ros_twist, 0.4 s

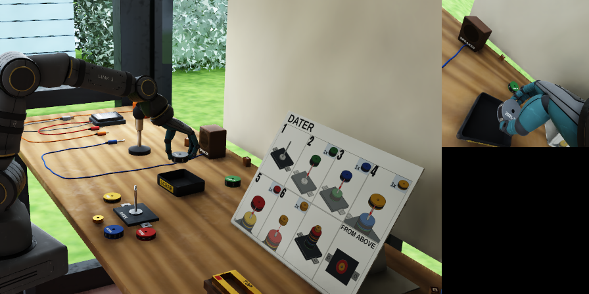R 511 -119 894, 0 0 -100, 87 -49 0, 37, tips 12 12 105, 20 61 105, 5 62 105. Base. Camera -510 -1295 1459, 67 67 -33, 72 -70 4

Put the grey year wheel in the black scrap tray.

twist: {linear: {x: 0.000, y: 0.000, z: -0.127}, angular: {x: 0.00, y: 0.00, z: -0.25}}
gripper: {position: 0.022}
thumb: {thumb_x: 0.000, thumb_y: 0.000, thumb_z: 0.000}
index: {index_x: 0.000, index_y: 0.000, index_z: 0.000}
middle: {middle_x: 0.000, middle_y: 0.000, middle_z: 0.000}
cmd_vel: {linear: {x: 0.000, y: 0.000}, angular: {z: 0.000}}
